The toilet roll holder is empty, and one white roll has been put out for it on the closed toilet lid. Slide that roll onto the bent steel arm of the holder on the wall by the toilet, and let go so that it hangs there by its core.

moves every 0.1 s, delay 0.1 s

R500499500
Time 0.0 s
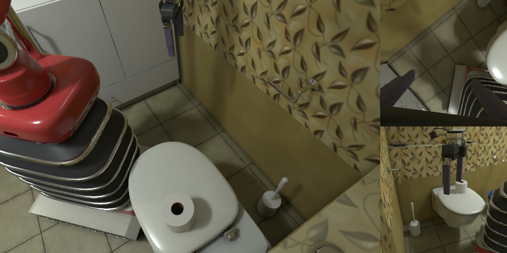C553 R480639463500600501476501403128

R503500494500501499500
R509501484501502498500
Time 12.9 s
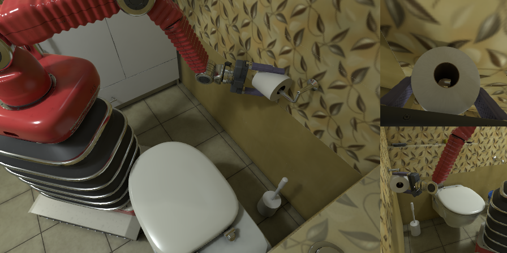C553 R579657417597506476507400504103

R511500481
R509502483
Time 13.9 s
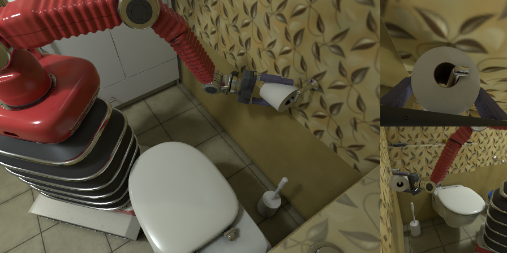C553 R583661409597506476507400504103

hold
hold
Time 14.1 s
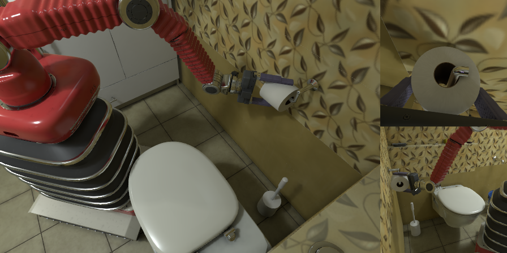C553 R583661409597506476507400504111

hold
hold
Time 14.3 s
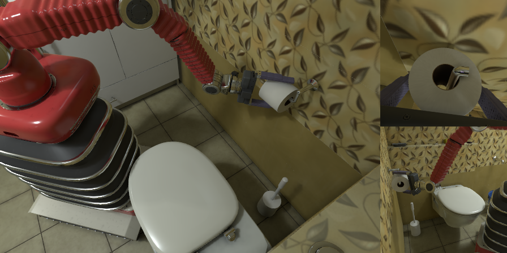C553 R583661409597506476507400504128

hold
R498498501
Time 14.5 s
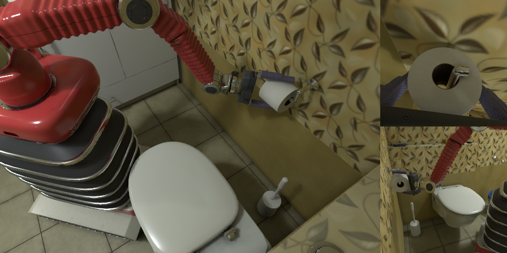C553 R583661409597506476507400504128

R490498503
R480497505
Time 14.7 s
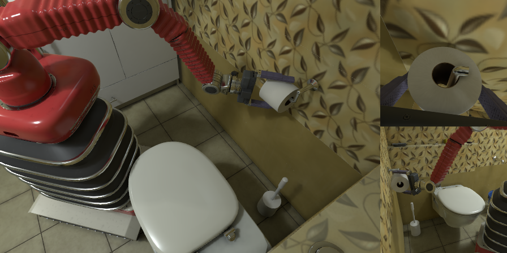C553 R581661410597506477507400504128

R470497507
R464497509
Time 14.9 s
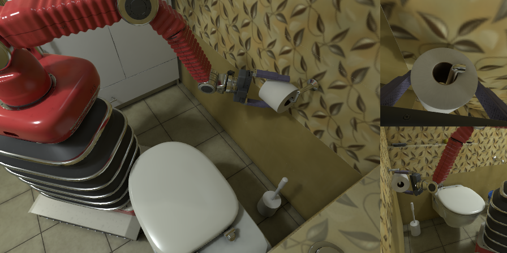C553 R576661411597506477507400504128

R459496510
R457496511500501500500
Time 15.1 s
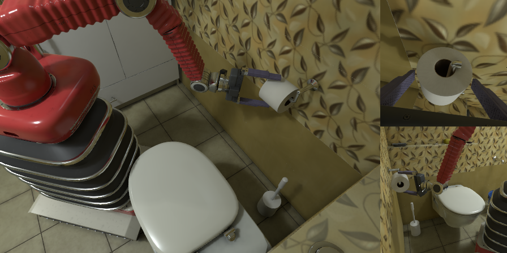C553 R568660413597506477507400504128

R459496510
R464497509
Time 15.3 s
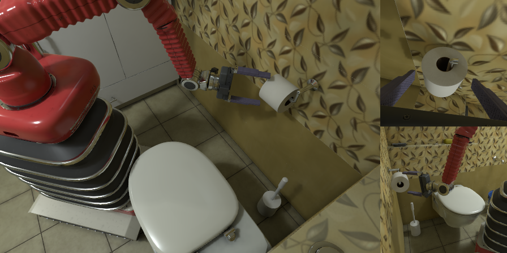C553 R559660416597506476508400504128

R471497506
R478497505
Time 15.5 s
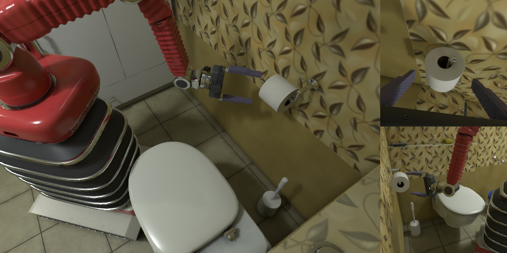C553 R552659417597506476508400504128

R488498503
hold
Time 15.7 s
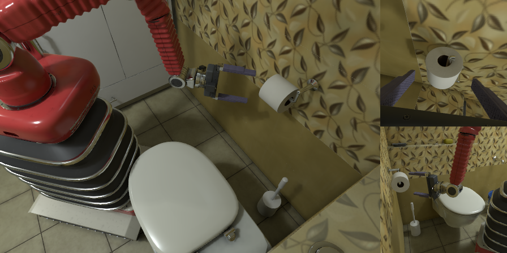C553 R549659418597506476507400504128

R499499500
hold
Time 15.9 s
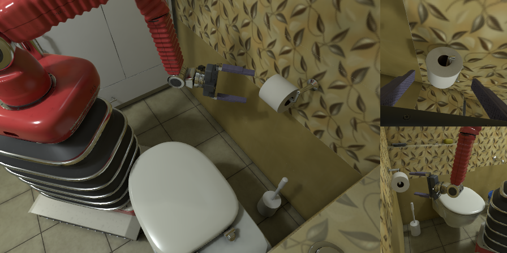C553 R549659418597506476507400504128

hold
R500499500
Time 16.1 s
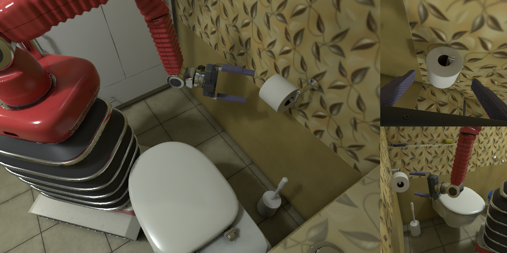C553 R549659418597506476507400504128

hold
hold
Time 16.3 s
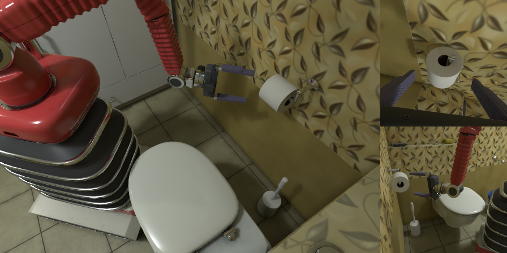C553 R549659418597506476507400504128

hold
hold
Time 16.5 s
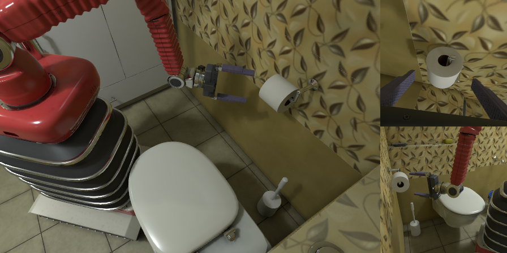C553 R549659418597506476507400504128

done
